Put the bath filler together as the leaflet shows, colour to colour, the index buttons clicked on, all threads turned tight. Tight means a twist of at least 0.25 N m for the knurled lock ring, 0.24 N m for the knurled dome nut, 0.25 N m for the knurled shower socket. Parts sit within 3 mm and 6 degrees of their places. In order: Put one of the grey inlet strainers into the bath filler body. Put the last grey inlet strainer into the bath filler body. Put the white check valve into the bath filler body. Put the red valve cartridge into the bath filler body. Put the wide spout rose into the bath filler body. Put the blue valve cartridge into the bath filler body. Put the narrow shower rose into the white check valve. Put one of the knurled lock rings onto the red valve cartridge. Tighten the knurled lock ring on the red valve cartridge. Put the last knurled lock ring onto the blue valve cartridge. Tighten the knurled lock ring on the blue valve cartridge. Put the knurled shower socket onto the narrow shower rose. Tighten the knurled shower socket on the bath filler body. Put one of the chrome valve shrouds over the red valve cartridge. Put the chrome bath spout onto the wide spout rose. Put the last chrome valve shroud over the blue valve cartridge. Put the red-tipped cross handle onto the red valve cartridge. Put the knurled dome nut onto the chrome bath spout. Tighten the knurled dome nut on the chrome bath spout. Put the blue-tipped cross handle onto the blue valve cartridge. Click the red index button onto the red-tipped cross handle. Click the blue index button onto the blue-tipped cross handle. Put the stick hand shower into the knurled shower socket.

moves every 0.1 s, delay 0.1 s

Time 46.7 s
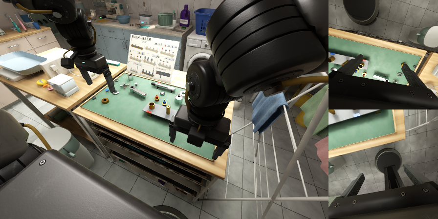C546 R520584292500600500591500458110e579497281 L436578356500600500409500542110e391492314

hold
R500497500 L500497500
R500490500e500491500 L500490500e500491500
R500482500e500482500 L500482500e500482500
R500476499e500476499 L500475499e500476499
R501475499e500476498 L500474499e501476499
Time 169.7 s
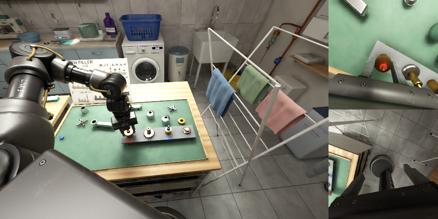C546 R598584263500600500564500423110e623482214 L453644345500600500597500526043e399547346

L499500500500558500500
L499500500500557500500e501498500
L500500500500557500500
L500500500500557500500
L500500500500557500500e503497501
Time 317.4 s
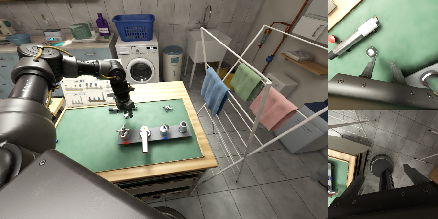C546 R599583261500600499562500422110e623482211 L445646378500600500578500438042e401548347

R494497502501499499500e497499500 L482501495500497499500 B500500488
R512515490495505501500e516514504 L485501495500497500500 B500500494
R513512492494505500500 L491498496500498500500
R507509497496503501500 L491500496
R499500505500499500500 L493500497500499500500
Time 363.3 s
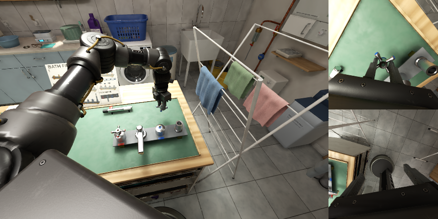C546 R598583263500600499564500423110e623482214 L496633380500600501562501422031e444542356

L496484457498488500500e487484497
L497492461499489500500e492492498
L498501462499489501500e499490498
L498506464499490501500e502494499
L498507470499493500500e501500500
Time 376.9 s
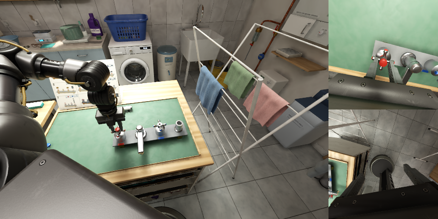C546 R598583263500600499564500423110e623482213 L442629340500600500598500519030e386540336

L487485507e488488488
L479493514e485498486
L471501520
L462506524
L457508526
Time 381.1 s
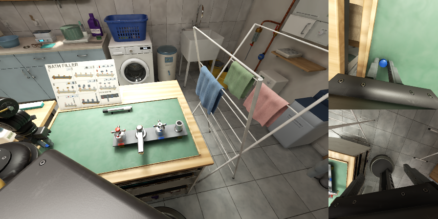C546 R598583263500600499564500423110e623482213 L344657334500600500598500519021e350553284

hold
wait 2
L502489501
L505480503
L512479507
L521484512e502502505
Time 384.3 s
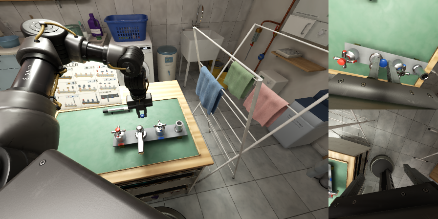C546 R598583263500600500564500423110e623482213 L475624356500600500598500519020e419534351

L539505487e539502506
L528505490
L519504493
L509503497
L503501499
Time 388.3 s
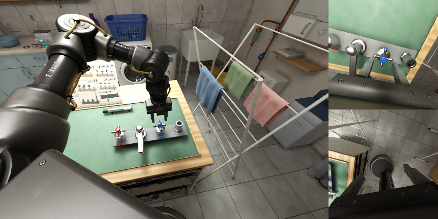C546 R598583263500600500564500423110e623482213 L493623350500600500598500519050e437530353

L484495513497510500500
L478500516497513500500
L476501516497517500500
L474503516496518500500
L474505517496518500500
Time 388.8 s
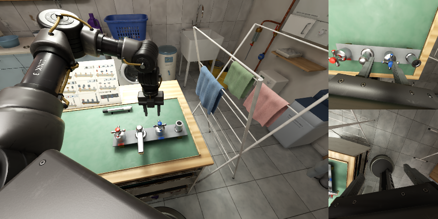C546 R598583263500600499564500423110e623482213 L484620357500600495600500498050e428529352

L473507518496519501500
L473509518496519501500
L473510518496519501500e495501499
L473509518496519502500e498498499
L474509518497519502500
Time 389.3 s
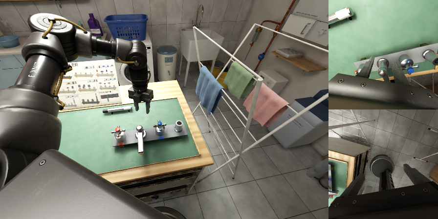C546 R598583263500600499564500423110e623482213 L469624366496599488593500464050e421531351

L473510518497519502500
L473511518497519502500
L472511518497519503500
L473511518497519503500
L473511519498519503500
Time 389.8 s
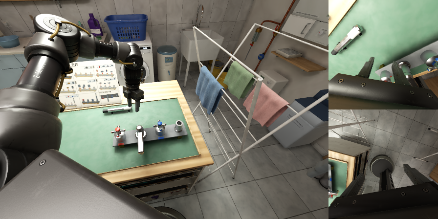C546 R598583263500600500564500423110e623482213 L455629376487598484576500434050e423532352

L473512519498519503500
L473512519498519504500
L472513519498519504500e505512503
L473513519499519504500e503514503
L473514519499518504500e502517503
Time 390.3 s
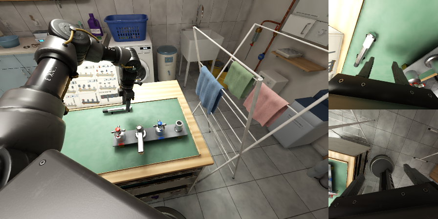C546 R598583263500600500564500423110e623482213 L441636386476596487548500413050e426536353

L475513519499517503500e501514502
L477513516499515503500e501515502
L479513515500512503500e498516501
L483512512500508502500e497518501
L487511509500504501500e496517501
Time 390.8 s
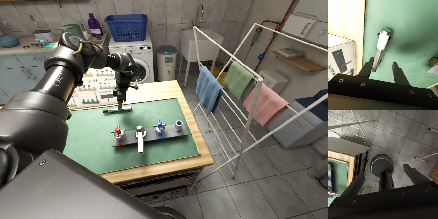C546 R598583263500600499564500423110e623482213 L428643396467594493521500402050e427544355

L493507505
hold
hold
hold
hold
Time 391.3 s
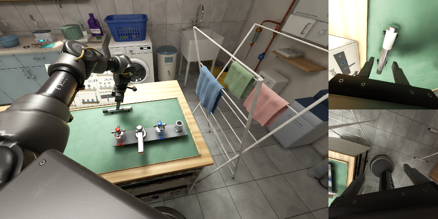C546 R598583263500600499564500423110e623482213 L424646398466594494518500402050e426549355

hold
L500506500
L500512499
L500516499
L501516500
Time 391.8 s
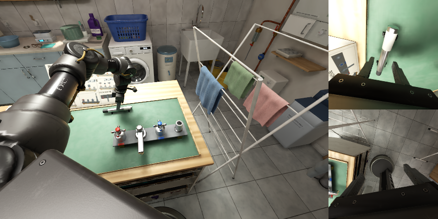C546 R598583263500600499564500423110e623482213 L424648398466594494518500402050e427551355

L501514500
L500511500
L499508499e498509499
L499506499e497509499
L500503500
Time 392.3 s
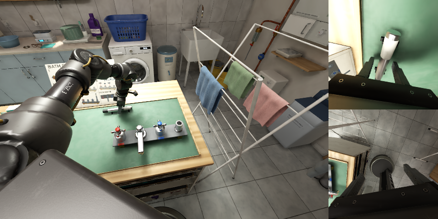C546 R598583263500600499564500423110e623482213 L424655398466594494518500402050e428557355

hold
hold
L500499500500500500460
L500500500500500500460
L499500500500500500460
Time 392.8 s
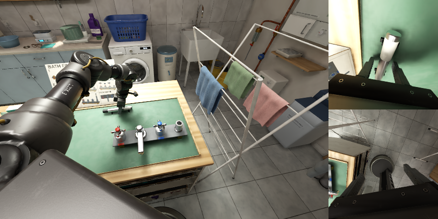C546 R598583263500600499564500423110e623482213 L424656398466594494518500402050e428558355

L500500500500500500460
L500499500500500500469
hold
hold
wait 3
L500487500
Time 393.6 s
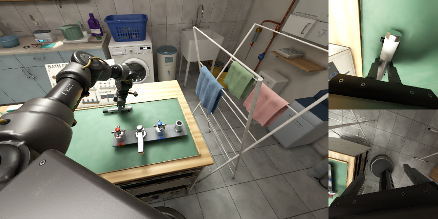C546 R598583263500600499564500423110e623482213 L424656398466594494518500402024e428558355

L501474499
L506469497500501499500
L511470494500501497500
L520472491501501492500
L530474488502502487500
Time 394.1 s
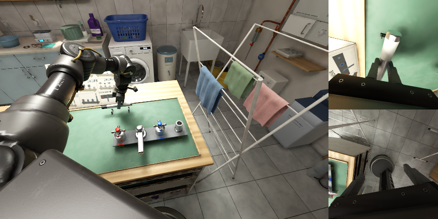C546 R598583263500600499564500423110e623482213 L427645397468595494517500401024e424549354

L535474485502502484500
L539473483502503482500
L540473483502503481500
L541473483502503480500
L541474483502503480500
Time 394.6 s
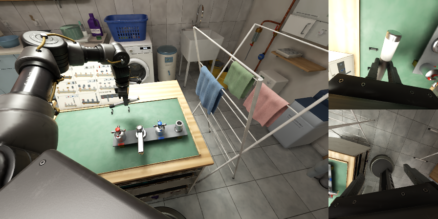C546 R598583263500600499564500423110e623482213 L445631389496600500512500401024e408540349

L541473483502503480500
L541473483501503480500
L541473483501503480500e482499490
L541474483501503480500
L541473482501504480500
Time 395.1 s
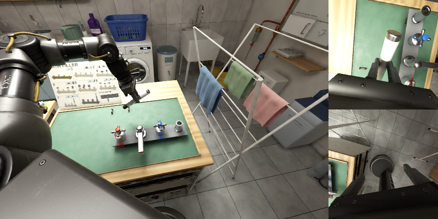C546 R598583263500600499564500423110e623482213 L466617380531595502507500400024e396539343

L540474482501504481500
L540474483500503480500
L540477483500503480500
L540480482500503480500
L540486482500503480500
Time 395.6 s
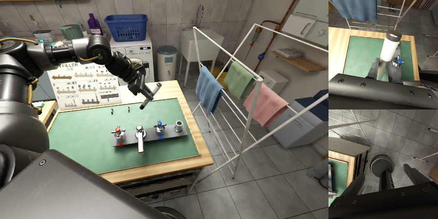C546 R598583263500600499564500423110e623482213 L487603371562579501501500400024e390543340

L539491482499503480500e498517501
Re499500499 L539495482499503480500e502518502
L538498483499503480500
L535501483499503482500
L532503485499503484500
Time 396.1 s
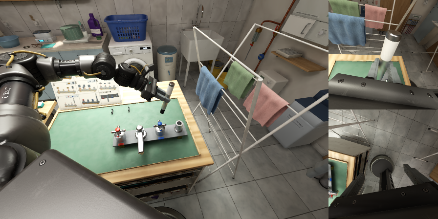C546 R598583263500600499564500423110e623482213 L508599361585553496495500400024e390552341

L528509486499502487500
L525515488499501490500
L517517492500501495500
L510515495
L504509498500500499500
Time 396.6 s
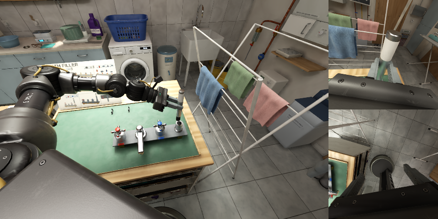C546 R598583263500600499564500423110e623482213 L521604355593535492492500400024e397563344

L501504499
hold
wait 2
L500500499
L500503499
L500505500
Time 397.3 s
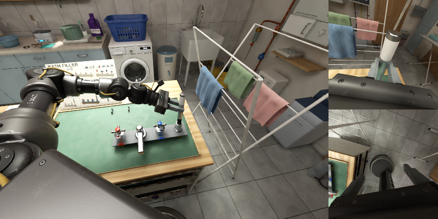C546 R598583263500600499564500423110e623482213 L522606354594534492492500400024e398565344

L500504500
L500503500
L500503500
L500503500
L500503499
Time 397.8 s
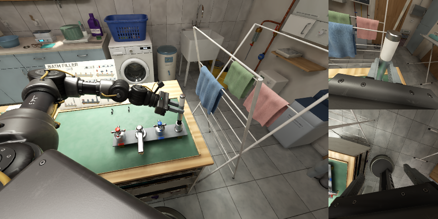C546 R598583263500600499564500423110e623482213 L523609354594534492492500400024e398567344

L500504499
L500505500
L499505500
L499505500
L500506500e502500501
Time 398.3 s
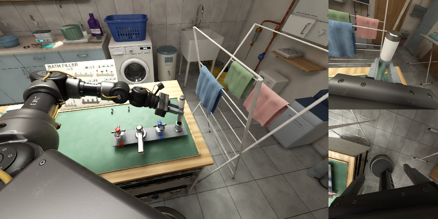C546 R598583263500600499564500423110e623482213 L523611354594534492491500400024e399568344

L500506500
L500505500
L499505500
L500505500
L500506500
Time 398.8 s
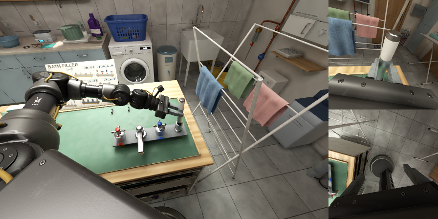C546 R598583263500600500564500423110e623482213 L522614354594534492491500400024e399569344

L500505500
L499504500
L499503500
hold
L500501500
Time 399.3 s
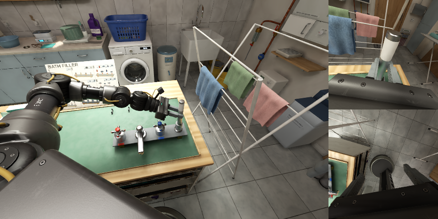C546 R598583263500600499564500423110e623482213 L522617354594534492491500400024e400570344

hold
hold
L500501500500500501526
L500500500
hold
hold
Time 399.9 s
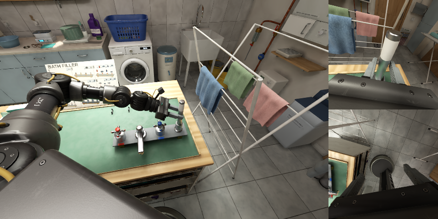C546 R598583263500600499564500423110e623482213 L523617354594534492492500400042e400570344

hold
hold
L496498500
L489495501
L482492501
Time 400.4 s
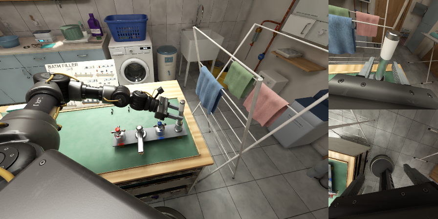C546 R598583263500600499564500423110e623482213 L521616354594535492492500400050e399570344

L475488501
L470483502
L467479503
L468478502
L471478502
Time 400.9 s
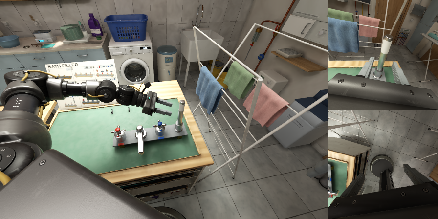C546 R598583263500600499564500423110e623482213 L507608355594535492492500400050e387564338

L477480502
L483484502
L489490501
hold
hold
